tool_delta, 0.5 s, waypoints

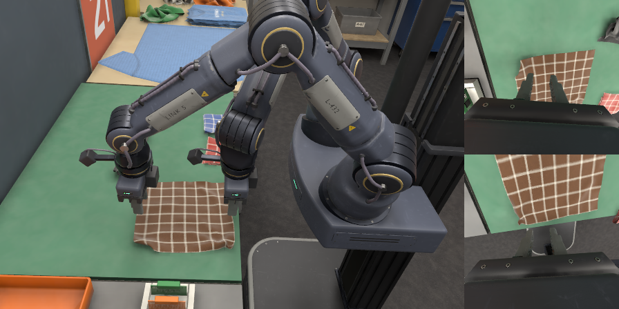R 46 601 591, 0 99 14, -1 -14 99, 30. L -161 601 580, -1 99 16, 6 -16 99, 30. Base. Camera 1443, 5 61 79, 100 -7 0

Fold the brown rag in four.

R502571510517500500500 L510566510518499494500 B500500500
